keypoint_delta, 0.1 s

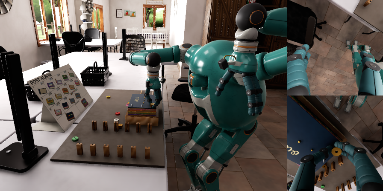R 53 408 954, 1 100 0, 67 -1 -75, 9, tips 0 -14 144, 12 7 144, -12 19 146. L 282 222 556, 0 100 0, -35 0 94, 126, tips 0 75 145, 12 -74 147, -12 -74 147. Base. Camera 1275, 0 35 94, 100 -1 0

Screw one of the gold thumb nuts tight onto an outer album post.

R500499499505500493489500505t500529483i500487493m500470486 L500500500 B500500500
